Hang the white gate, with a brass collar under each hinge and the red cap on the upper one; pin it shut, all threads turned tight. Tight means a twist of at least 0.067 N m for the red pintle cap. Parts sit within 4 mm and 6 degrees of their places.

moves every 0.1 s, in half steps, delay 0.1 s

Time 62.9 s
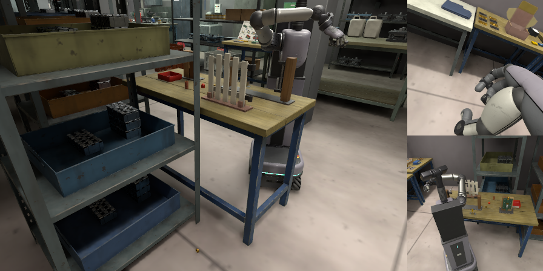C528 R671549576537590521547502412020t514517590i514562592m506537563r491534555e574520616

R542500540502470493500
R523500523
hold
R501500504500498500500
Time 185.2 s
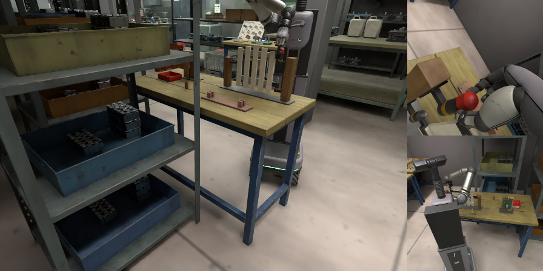C528 R604554589500600499451499413018t513518604i512561605m505536562r492534555e568484664

hold
R502500499500508500500t500504500i500496500
R502498499500518500500
R502498499500538500500t500504500i500496500
R504498501502560499500t500501500i500496500
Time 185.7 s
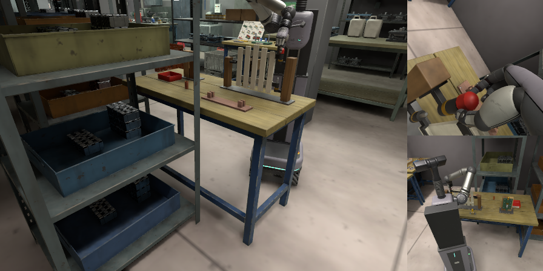C528 R603555589500600499448500415015t513520604i512559605m505536562r492534555e569484663

R504500499502586499500t500499500i500496500
R504500499500608500500i500496500
R504500499500624500500t501505499i501496499
R504498501501634502500t501512497i502491497m500500498r500500498
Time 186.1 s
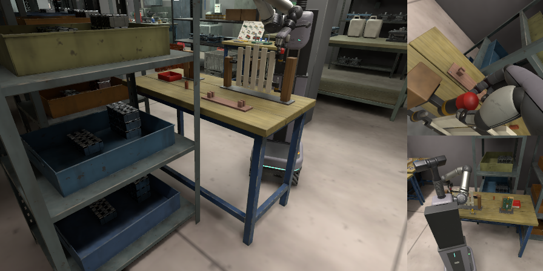C528 R603555589501600500416501446014t512520604i512556605m505536562r492534555e578481656

R502498501501638502500t501517495i502486495m500500497
R502498501501638502500t502515496r500500497
R502498501500638500500m500500497
R502498501500638500500m500500497r500500498
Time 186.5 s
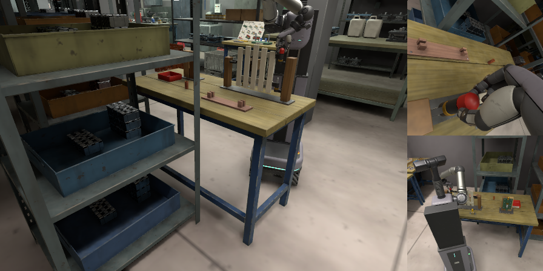C528 R603555589500600500405500532011t512523604i513555605m505536559r492534553e592485642

R502498501500638500500r500500498
R502498501500638500500m500500497r500500498
R502498501500638500500
R502498501500638500500m500500498r500500498
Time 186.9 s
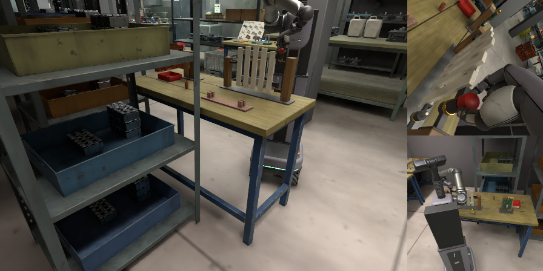C528 R604555589501600499459501591011t513523604i513555605m506536556r492534550e593493636

R502498501502638499500
R502498499502640499500m500501498r500501498e430530518
R502498499502640499500e400538536
R502498499502640499500e382546554
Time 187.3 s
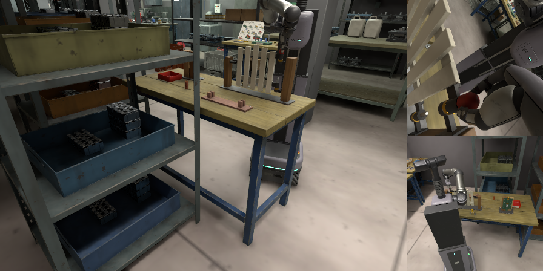C528 R604555589500600499538501592011t513523604i513555605m506537554r492534548e583498638

R501498502502640499500e379546572
R502498501500640500500r500501499e385546585
R502498501500640500500
R502498499500640500500
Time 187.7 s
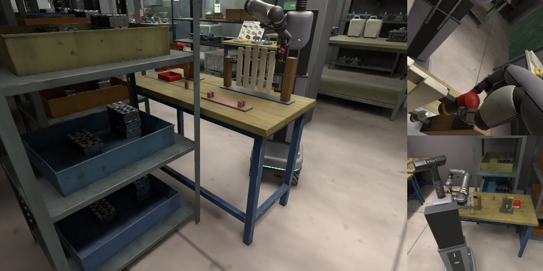C528 R604555589500600500594500535011t513523604i513555605m506537553r492535548e564505651

R502498499498640499500
R502498501498636499500e463462596
R502498501498622499500
R502498501498604499500e508434558
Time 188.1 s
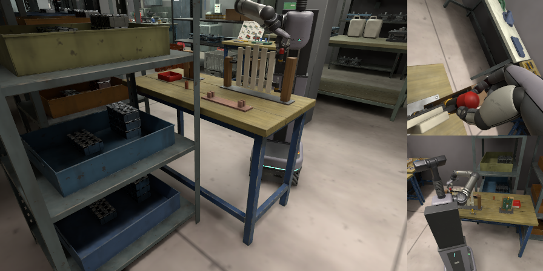C528 R604555589499600500594501465011t513523604i512556605m506537553r492536547e557501664

R504498501498588499500
R504498501500574500500t500513497i503485496e553406525
R502498501500550500500
hold
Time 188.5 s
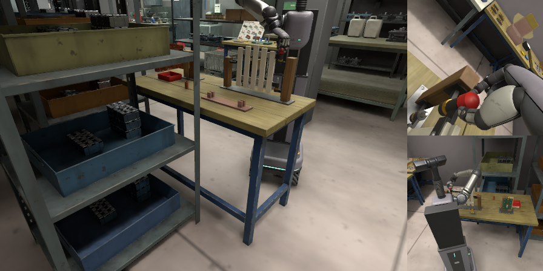C528 R604555589500600500560500420011t513523604i513555605m506537553r492536547e561489672

hold
hold
hold
R502498499500492500500t502510497i500489496
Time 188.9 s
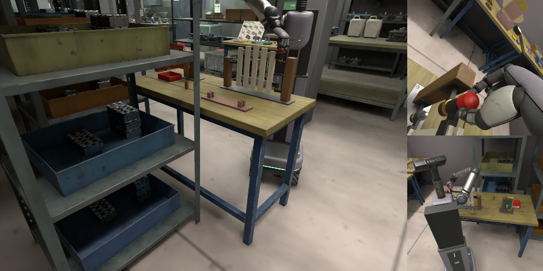C528 R604555589500600500551500414011t511523604i514555605m506537553r492536547e564484672

R502496499500482500500t501504499i500496499
R500496500500462500500t500499500i500501500
R500496500500442500500t500498500i501502500
R501498502500414500500t499497500i501503500
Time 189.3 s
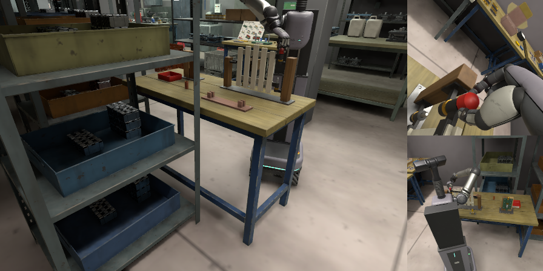C528 R604555589500600500562500422013t512522604i514557605m506537553r492536547e560491671

R502500501500392500500t500497500i501503500
R502500501500374500500t500497500
R504498499498364499500t500498500
R504498499498360499500i499500500m500499503r500499503
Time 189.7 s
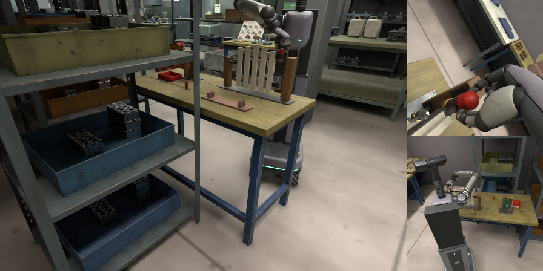C528 R603555589499600501593501464017t512519604i514560605m506537553r492536547e558500664

R504498501499360498500i499500500m500500505r500499504
R505500503500360500500t501500500m500500505r500500505
R503498503500360500500i499501500m500500505r500499505
R503498503500360500500m500500504r500499504
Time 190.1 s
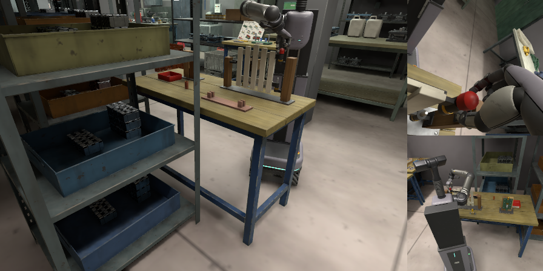C528 R603555589500600499590500543018t512518604i514560605m506537557r492535551e566506648

R502498501501360502500m500500504r500499503
R502498501501360502500e579478455
R502496501501360502500e575454473
R502496501499360502500e570432491
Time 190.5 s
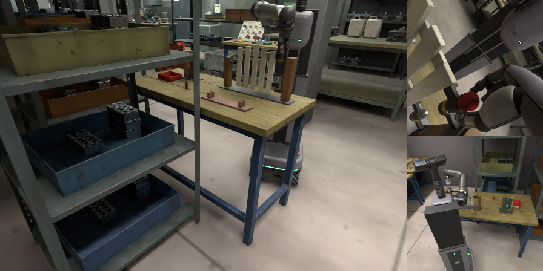C528 R604555589501600499530500596019t512518604i513561605m506537562r492534555e580507636

R503496503499360502500e567416508
R501496504501362502500e561406524
R499498504501362502500
R499498502501362502500e508432543
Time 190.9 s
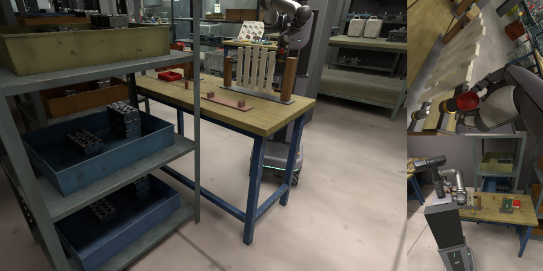C528 R604555589500600499450501587019t512518604i513561605m506537562r492534555e591494636

R501498502500360500500
R501498502500360500500
R502498501500360500500
R502498501501362502500
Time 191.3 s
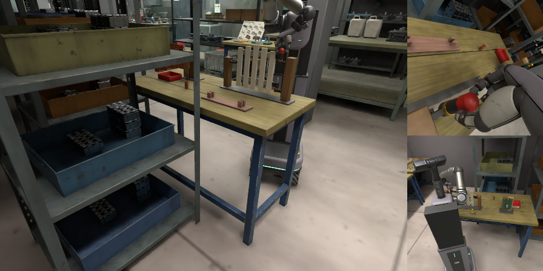C528 R603555589501600499403501523019t513518604i513561605m506537562r492534555e590484644

R502498501501364502500
R502498501501378502500
R502498501500394500500
R502498501500412500500
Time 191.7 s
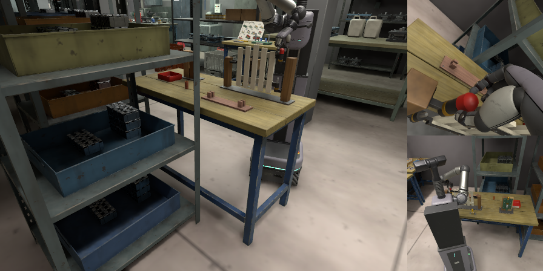C528 R603554589500600500416500446019t513518604i513561605m506537562r492534555e578481655

R502498501498426501500
R502498501498452501500
hold
R504500499500492500500
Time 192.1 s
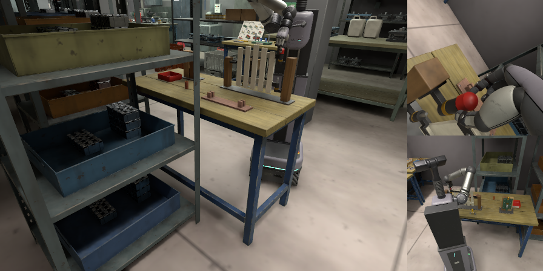C528 R603554589500600499448499414019t513518604i513561605m506537562r492534555e569484664

R504500499
hold
hold
R502500501500508500500t500505500i500495500
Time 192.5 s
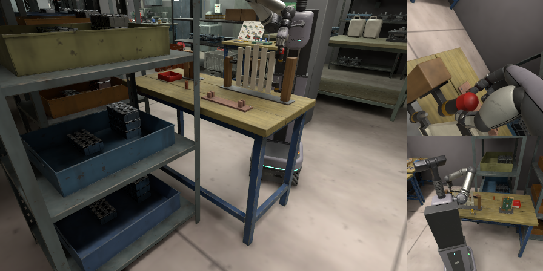C528 R604554589500600499451499413019t513518604i513561605m506537562r492534555e568484664

R502500501500518500500
R502500499500538500500i500495500
R502498499502560499500t500504500i500497500
R502498499502588499500i500496499
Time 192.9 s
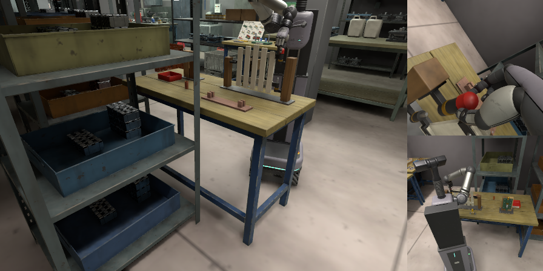C528 R603555589500600500436500423013t512521605i513557606m506537562r492534555e572483661

R504498499500608500500t502509498i501491498m500500498r500500499
R504500499501624502500t503515495i502486495m500500497r500500497
R504500499501634502500t503516495i502486495
R504498499500638500500t503517495i502485495m500500497
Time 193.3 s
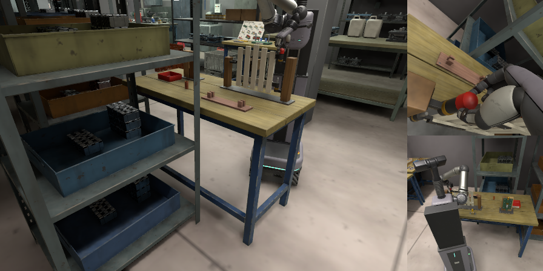C528 R603555589501600500404501471011t512522604i513555605m506537560r492534553e581481653

R504498499500640500500m500500497r500500498
R502498499500638500500r500500498
R502498499500638500500m500500497r500500498
R502498499502640499500
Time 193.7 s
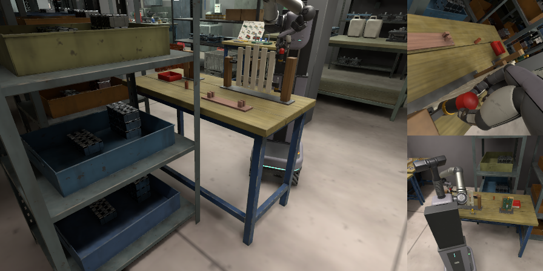C528 R604555589501600499414501550011t511523604i513555605m506537557r492534551e592485642

R502498499502640499500m500500498r500500498
R499498498502640499500t504516495m500500498
R499498498500640500500
R498498501500640500500m500500498r500501498
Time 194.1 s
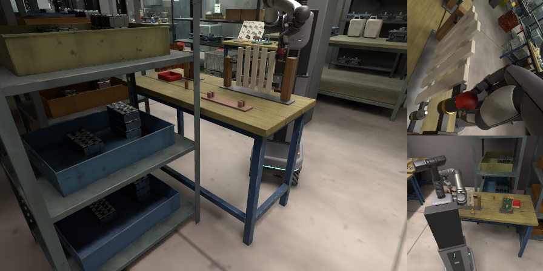C528 R604555589500600500478501597011t512523604i513555605m506537554r492534549e593493636

R498498501500640500500e427528521
R498500501502640499500e398540537
R497500503501640498500e380546555
R497498503501642498500m500501500r500501499e375548573
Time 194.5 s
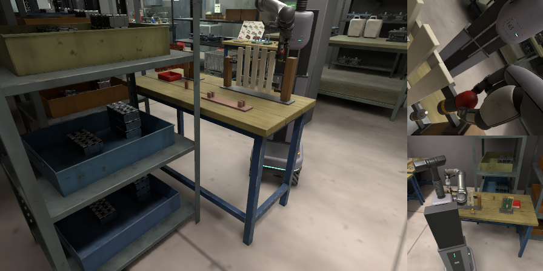C528 R604555589499600500555501583011t513523604i513555605m506537553r492535547e583498638

R499498504499642498500e381544588
R499498504499642498500e397528598
R499498504498642499500
R501498504498642499500
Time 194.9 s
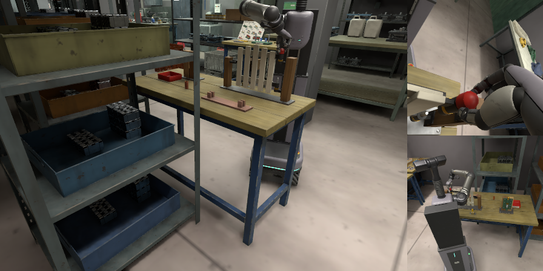C528 R604555589499600500599501516011t512523604i512555605m506538553r492536546e564505651

R501498504498638499500
R503498503499622496500
R503498503497604497500e509432560
R505498503498588499500
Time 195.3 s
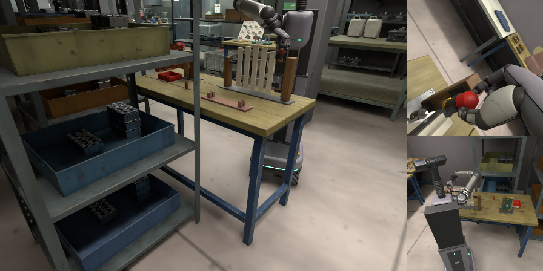C528 R603555589500600501582501442011t512523604i512556605m506538553r492536546e557499667

R505498503498574501500e551406527
R505496503498550501500
hold
hold
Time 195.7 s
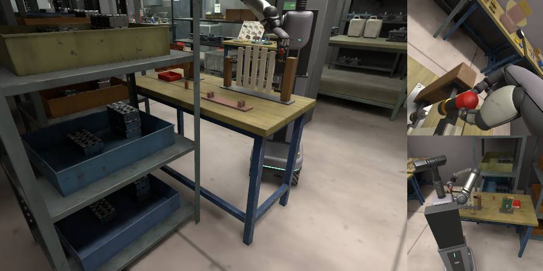C528 R603555589500600500553500415011t511523604i512555605m506538553r492536546e563486672

hold
R502498501500500500500
R505498503
R505498503500496500500t502508498i501492498
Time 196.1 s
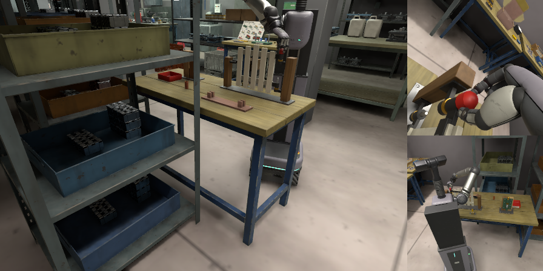C528 R603555589500600500551500414011t512523604i512555605m506538553r492536546e564484672

R505496503498488501500t499500500i500500501
R505496503498472501500t500498500i500501500
R504496501498452501500t500497500i500502500
R502498501500426500500t500497500i500503499
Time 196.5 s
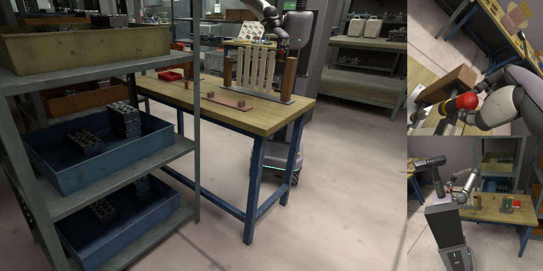C528 R604555589500600500559500419014t511521604i512557606m506538553r492536546e563486672

R500498500500402500500
R500500500500382500500t500498500m500499502r500499502
R502498499498370499500t501499500m500499505r500499504
R504498499498362499500r500500505
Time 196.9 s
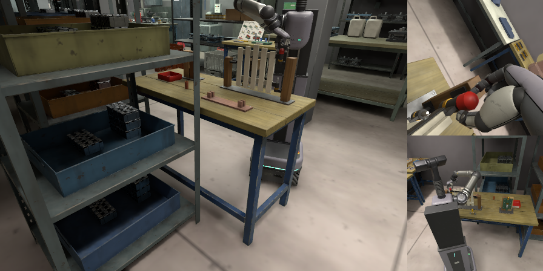C528 R603555589499600501593501464018t511519604i512560605m506538554r492535547e557499666

R504498501499360498500t501499500m499500505r500500505
R504500501500358500500m499500505r500499505
R503498503500360500500i501501500m500500502
R503498503500360500500m500500502r500499503
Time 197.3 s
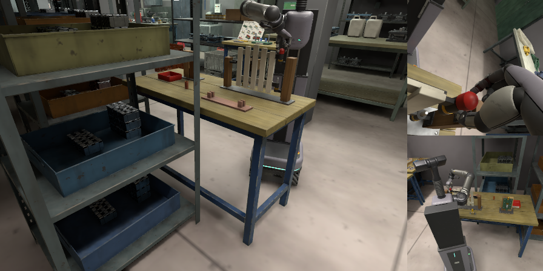C528 R604555589500600499585500552019t512518604i512561605m505537560r492534554e568506646

R503498503500360500500m500500502
R502498501501360502500e578492447
R502498501501360502500e579466463
R502496501501362502500e572444482
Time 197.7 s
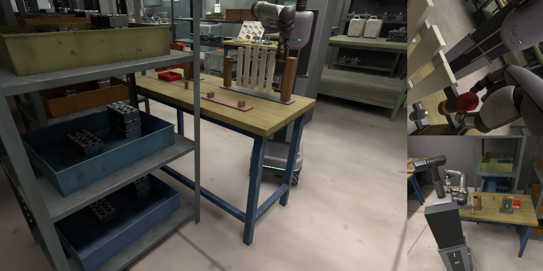C528 R604555589501600499520501598019t512518604i513561605m505537562r492534556e581506636

R503496503501362502500e568424499
R503496503499360502500e565410515
R501498502501360502500e552410531
R499498502501360502500
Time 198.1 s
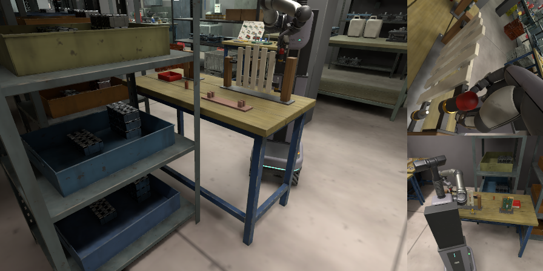C528 R604555589500600499450501587019t512518604i513561605m505537562r492534556e590496636

R499498502502360501500
R499498502500360500500
R501498502500360500500
R502498501500362500500
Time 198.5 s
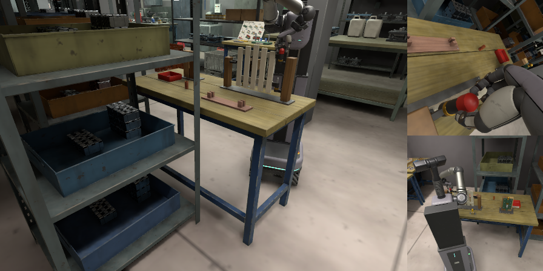C528 R603555589500600499401500512019t512518604i513561605m505537562r492534556e589483645

R505498503500362500500
R504498501500370500500
R502498501500386500500
R502498501498404501500
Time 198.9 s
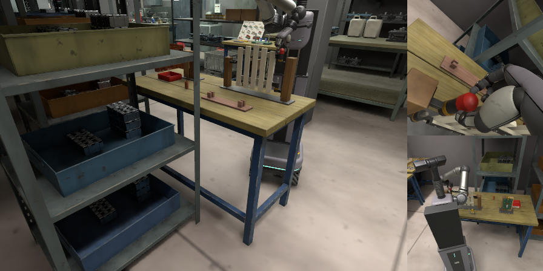C528 R604555589501600500416501446019t512518604i513561605m505537562r492534556e579481654

R502498501499418502500
R502498501499438502500
hold
R502500499500486500500
